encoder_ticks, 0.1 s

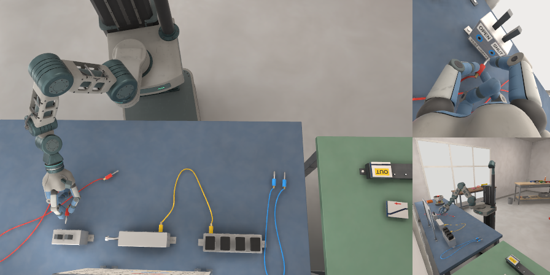R joints 12 49 26 125 -40 -5 44, 614 -305 50, 77 -8 -63, -11 -99 0, 8, tips 0 -18 158, 37 0 158, 0 9 156, 24 0 99. Torso joints 553. Base. Camera 833 244 1292, -31 0 -95, 16 99 -5
2188,2606,2347,3472,1595,1989,2549,8,0,-18,158,37,0,158,0,9,156,24,0,99,553,0,0,2048

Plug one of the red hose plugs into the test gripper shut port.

2189,2601,2352,3461,1594,1994,2550,0,0,-16,158,37,0,158,0,4,153,24,0,99,553,0,0,2048
